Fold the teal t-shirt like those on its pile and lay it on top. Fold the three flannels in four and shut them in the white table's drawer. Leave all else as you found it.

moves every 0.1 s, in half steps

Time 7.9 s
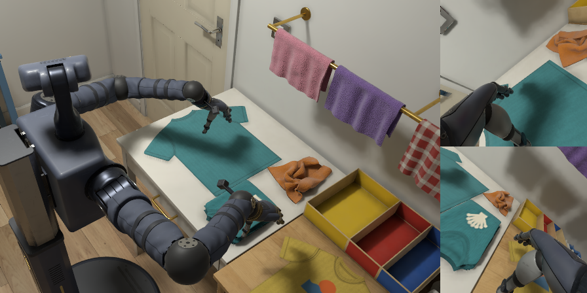C544 R545790458500600500578500562096t515488623i521606624m504606625r487607622l472604602e495712375 L513793577500600500422500438096t515512623i521394624m504394625r487393622l472396602e421765592

Re514488497 Le493480497
Re514488497 Le493478497
Re513490499 Le493478497
Re512492498 Le493480497
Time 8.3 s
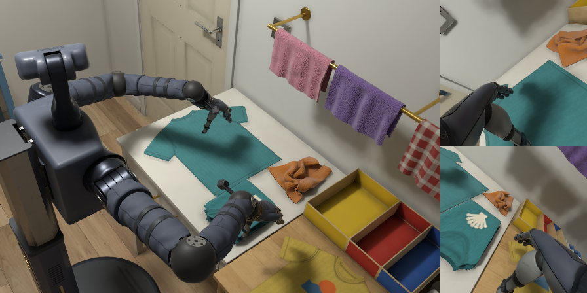C544 R545790458500600500578500562096t515488623i521606624m504606625r487607622l472604602e498710375 L513793577500600500422500438096t515512623i521394624m504394625r487393622l472396602e419760591

R499498502e512492498 Le493480497
Re512492498 Le493478495
Re507494499 L500498500e495482496
Re504496500 Le496486498
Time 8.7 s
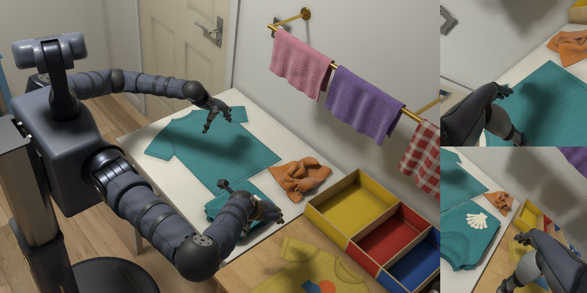C544 R545790459500600500578500562096t515488623i521606624m504606625r487607622l472604602e500708375 L513793577500600500422500437096t515512623i521394624m504394625r487393622l472396602e418756590

Re504496500 Le496490498
hold
R500498500e501496498 Le498494499
hold
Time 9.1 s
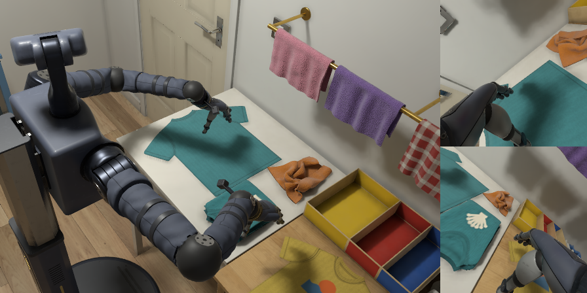C544 R545790459500600500578500562096t515488623i521606624m504606625r487607622l472604602e501708375 L513793577500600500422500437096t515512623i521394624m504394625r487393622l472396602e418754590

hold
hold
hold
E496501
E481505
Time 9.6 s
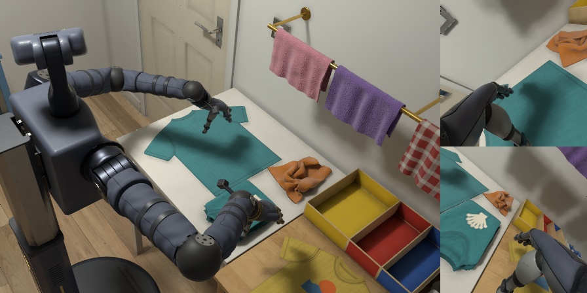C544 R545790459500600500578500562096t515488623i521606624m504606625r487607622l472604602e501708375 L513793577500600500422500437096t515512623i521394624m504394625r487393622l472396602e418754590

E454511
E421519
E391527
E367533
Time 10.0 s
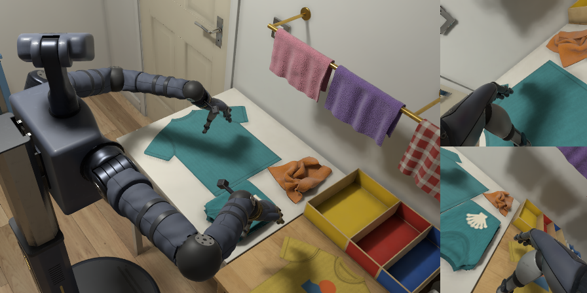C544 R545790459500600500578500562096t515488623i521606624m504606625r487607622l472604602e501707375 L513793577500600500422500437096t515512623i521394624m504394625r487393622l472396602e418754590

E352536
E348537
E355536
E373532
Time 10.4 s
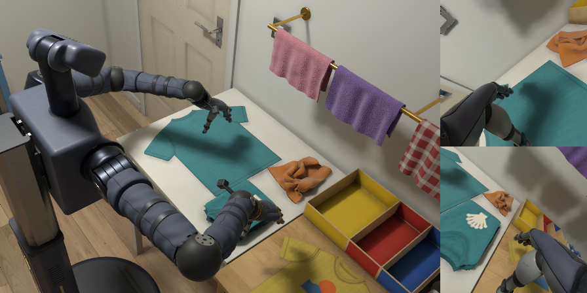C544 R545790459500600500578500562096t515488623i521606624m504606625r487607622l472604602e501707375 L513793577500600500422500437096t515512623i521394624m504394625r487393622l472396602e418754590

E399525
E432516
hold
hold
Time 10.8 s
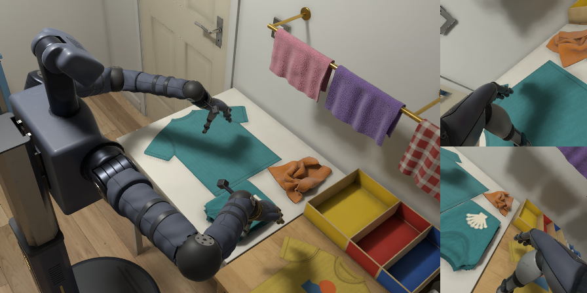C544 R545790459500600500578500562096t515488623i521606624m504606625r487607622l472604602e501707375 L513793577500600500422500437096t515512623i521394624m504394625r487393622l472396602e418754590

hold
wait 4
Rm500499500
Ri498500500m500485500r500492501l500499501
Ri496500500m500453485r500462496l502480507
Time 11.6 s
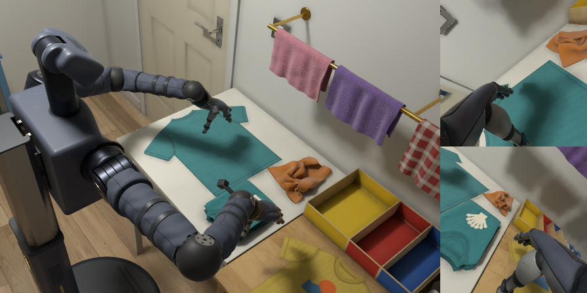C544 R545790459500600500578500562096t515488623i521606624m504602625r487605622l472604602e501707375 L513793577500600500422500437096t515512623i521394624m504394625r487393622l472396602e418754590

Ri495500500m501446465r502438471l505448498
Rm502461454r502449450l507439471
Ri498500500m502484466r503477452l505461452
Rl502488465
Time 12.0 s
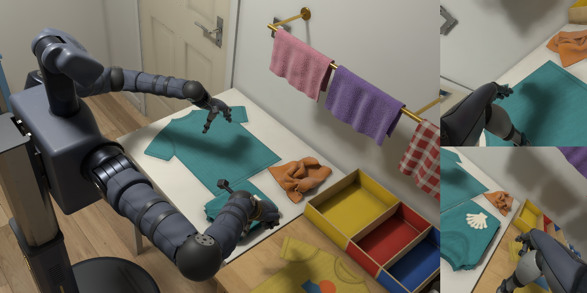C544 R545790459500600500578500562072t515488623i516604624m505546584r490541582l478541587e501707375 L513793577500600500422500437096t515512623i521394624m504394625r487393622l472396602e418754590

Rr500500492l500501484
Rr500500498l501500497
R489500517500492500500t500508501i500492501l500501497 L486500499500502500500t500492501i500508501m500508500r500508500l500506503
R473502547500478500500t500512502i500489502 L460502496500504500500t500489501i500512501m500512500r500512500l500509505
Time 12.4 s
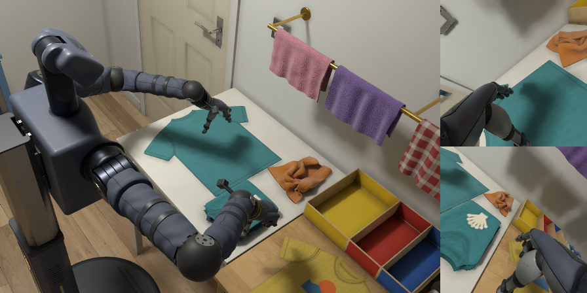C544 R545790460500600500577500564068t515490624i515603625m506543575r490540566l479538561e501709375 L512792577500600500422500438096t515510624i521397625m504396625r488395622l472397603e417754590

R462504567500468500500t500514501i500487501 L444504494500506500500t500488501i500513500m500512500r500512500
R459504572500464500500t500512500i500487500 L440504496500508500500t500488500i500511500m500512500r500512500l501506503
R460506570500462500500t500510500i500489500 L441506494500508500500t500488500i500512500m500512500r500512500l501509503
R464508568500464500500t500511500i500489500 L444508494499508502500t500488500i500513500m500512500r500512500l500511502
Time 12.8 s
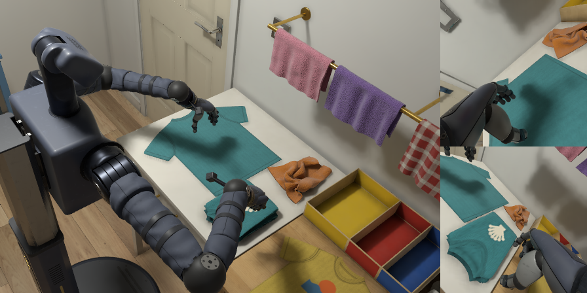C544 R536791475500600500558500582043t515507625i515585625m506543575r490540566l478539560e504730377 L499794575500600501418501442065t515493624i521414625m504413625r488413622l473409608e406756595

R466510565500464500500t500511500i500490500 L447508493499508502500t500499500i500501500m500501500r500506500l500508501
R466510562500464500500t500509500i500495500 L447508493500508500500t500489500i500504500m500502500r500506500l500507499
R464510561500464500500t500502500i500496500 L448510495500508500500t500499500m500504500r500503500l500500499e450494514
R467512558501464498500t500502500 L450512496499508502500t500497500i500505500r500503500l500503500
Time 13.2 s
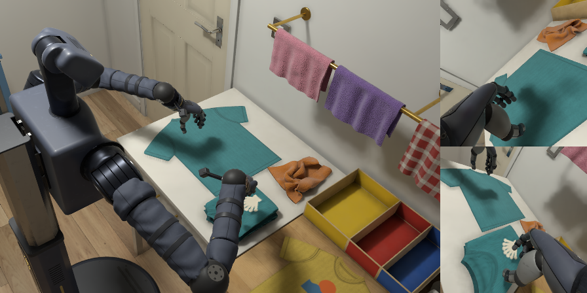C544 R529794488500600499533501594028t515517625i515577626m506543575r490540566l478539560e507749387 L487795574500600501415501447049t515484625i521421625m504419625r488421622l473419609e395757598

R469512555501464498500t500501499i500496499m500500499 L451512494499508502500i500501500m500502500
R472512552500464500500t500508499i500491499m500500497r500500498l501500498 L451512494500508500500t501484498i500507499m500503499
R474512549502464501500t500501500i500501500m499500500r500499500l501500500 L455512495500508500500t500498500i500501500m500502500
R474514546502464501500m500500501r500500501 L457512497499508502500i500499500
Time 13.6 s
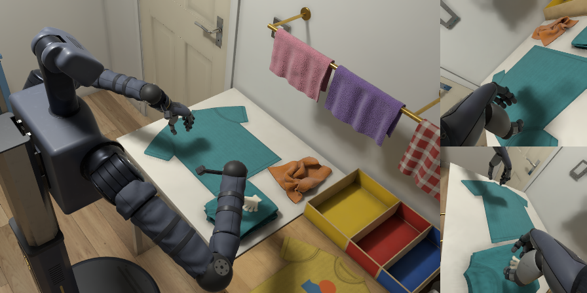C544 R523796499500600500510500600021t515521624i515570625m506543573r490540565l479539559e510758398 L478798573500600500412501452038t516478624i521426625m504422625r488422622l473421609e384756600

R475516541500464500500r500500501l500500501 L458512495500508500500
R477514538500464500500 L459514493500508500500
R479514537500468500500t500499500 L461516495500508500500
R480516535500474500500 L462514496500506500500
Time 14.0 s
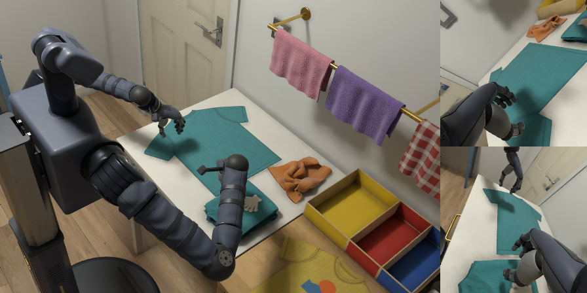C544 R517800509500600500480500598025t515519625i515575625m506543574r490540566l479539560e513764409 L468801572500600500409501458044t515483625i521424625m504423625r488422622l473421609e374755600

R482518532500478500500 L462516496499506502500
R484520530500480500500 L464518497499506502500
R483522528500480500500 L467520497500506500500
R483522528500480500500 L468520495
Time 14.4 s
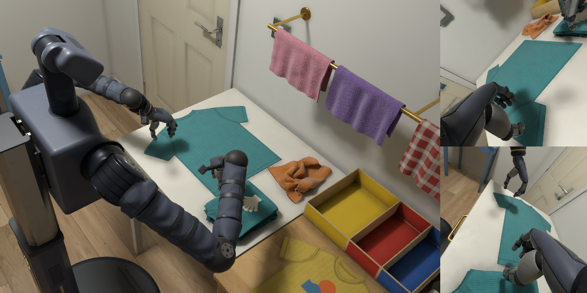C544 R513804515500600499464501593026t515519624i515575625m506543574r490540566l479539560e513767417 L461805571500600500408500462044t515483625i521424625m504423625r488422622l473421609e366754600

R486524527501480498500 L470522496500504500500
R487526523502480501500 L470524496500506500500
R488526519502478501500 L472526496500506500500
R489526517500478500500 L474526497500506500500
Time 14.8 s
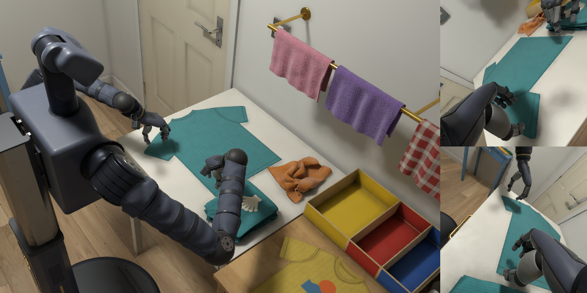C544 R510810520500600500450500587026t515519624i515575625m506543574r490540566l479539560e513770424 L454810570500600500406500465044t515483625i521424625m504423625r488422622l473421609e359753599

R492522514500484500500 L480520497
hold
hold
hold
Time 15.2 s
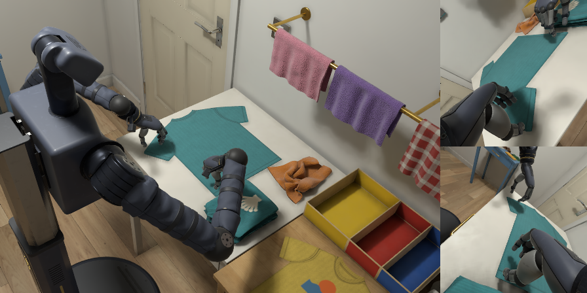C544 R509812522499600500444500583026t515519624i515575625m506543574r490540566l479539560e513771427 L451813570500600500406500467044t515483625i521424625m504423625r488422622l473421609e357753598

hold
R500510503500498500500 L502510501
R502520504498496499500 L502520501
R501524506498494499500 L503524500499502502500
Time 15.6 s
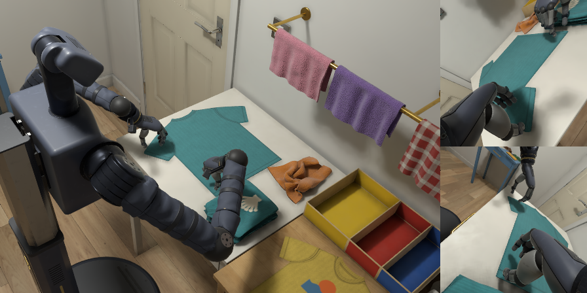C544 R509814523500600500443500582026t515519624i515575625m506543574r490540566l479539560e512772428 L452814570500600500406500467044t515483625i521424625m504423625r488422622l473421609e357754598

R501522506 L503522500
R501522506501496498500 L503522500e504504501
R500520503501496498500 L501520498
R499512502
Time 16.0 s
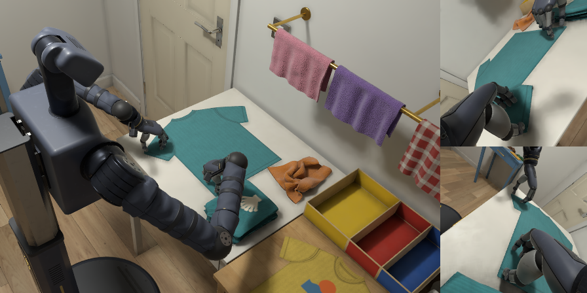C544 R510819524501600500440501580026t515519624i515575625m506543574r490540566l479539560e511773429 L452819570500600500405499468044t515483625i521424625m504423625r488422622l473421609e358755598

L500504500
R500500500
hold
hold
R500502500 L500502500
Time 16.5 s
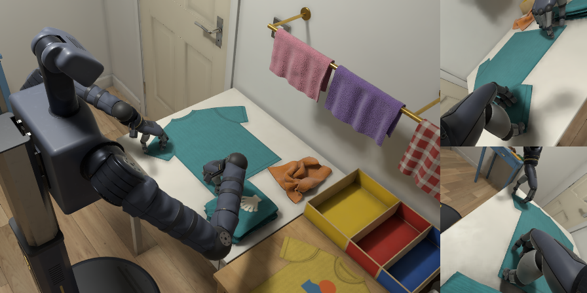C544 R510820524501600500440500580026t515519624i515575625m506543574r490540566l479539560e511774429 L452820570500600500405499468044t515483625i521424625m504423625r488422622l473421609e358755598

R500504500 L500504500
R500504500
R500502500 L500502497
R500502500 L500502497
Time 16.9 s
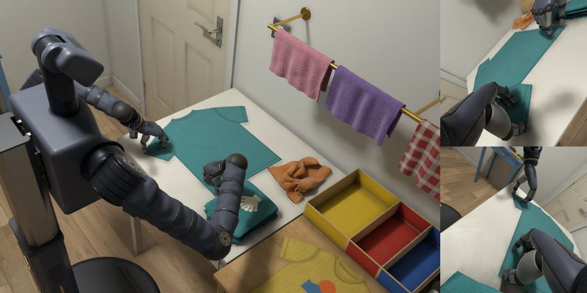C544 R510821524501600500440500580026t515519624i515575625m506543574r490540566l479539560e511774430 L452821569500600500405499468044t515483625i521424625m504423625r488422622l473421609e358756598

R500504500 L500504500
hold
R500502500
R500502500 L500502500
R500504500
L500502500
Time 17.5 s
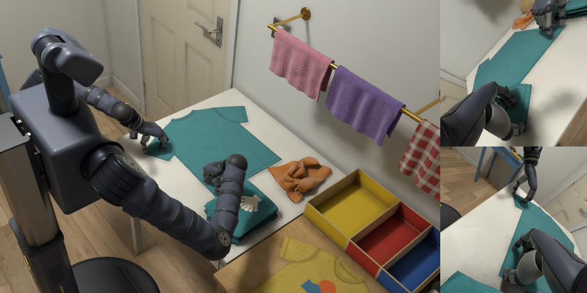C544 R510821524501600500440500580026t515518624i515575625m506543574r490540566l479539560e511774430 L452821570500600500405500468044t515483625i521424625m504423625r488422622l473421609e358756597

hold
Ri499500500
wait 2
R500504500 L500504500
hold
R500506500
L500506500t500500499i500499500
hold
Lm499500500
Ri500500501 Li500499501
hold
Rt500501500 Lt500500501
R500508500 Lm500499501
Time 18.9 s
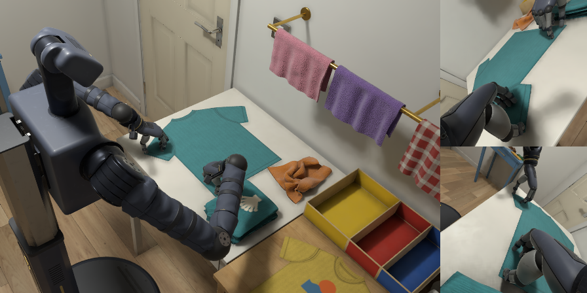C544 R510821524501600500440500580026t515518624i515574626m506543574r490540566l479539560e511774430 L453821569500600500405500468044t515483624i521424626m503423625r488422622l473421609e358756597

Ri501501500 Li501498500
Rt500503500i500495500 Lt500498500i501503500m501502500r500503500l500501500
Rt500505500i500493500 L499504502t500495500i500506500m501505500r500505500l500504500
R501506498t500505500 Lr500505500
Rt500505500i500492499 Lt500495500i500507500m500505500r500505500l500504500
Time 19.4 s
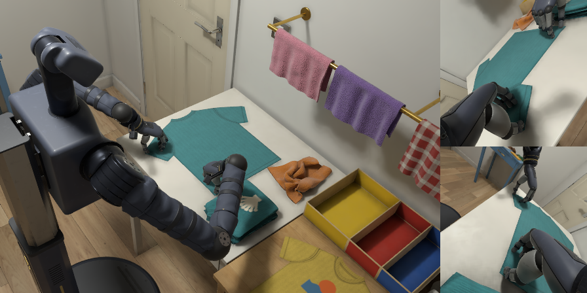C544 R510821524501600501440500580020t515522625i515570626m506543574r490540566l479539560e511774430 L452821570500600500405500468036t515479625i521428626m504428625r488428622l473424609e358756597

Rt500505500i501491499 L500506500t500495500i500507500m500505500r500505500l500504500
Rt500505500 Li500507500m500505500r500505500l500504500
Rt500505500i501494500 Lt500495500i500508499m500505500r500505500l500504500
Rt500505500i500494500 L497504500t500495500i500508499m500505500r500505500l500505500
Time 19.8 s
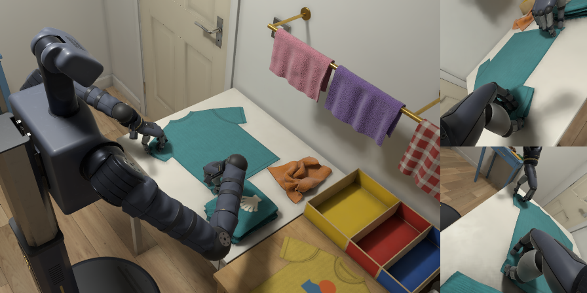C544 R510821524501600500440500580012t515526625i515563626m506543574r490540566l479539560e511774430 L453821569500600500405500468024t515474625i521436626m504433625r488434622l473430609e358756597

Rt500506500i500494500 Lt500495500i500507500m500505500r500505500l500505500
Rt501506500i501493500 L499506502t500495500i500506500m500505500r500505500l500505500
R501506498t500506499i501492499 Lt500495500i500507500m500505500r500505500l500505500
Rt500506500i501491499 Lt500495500i500508499m500505500r500505500l500506500
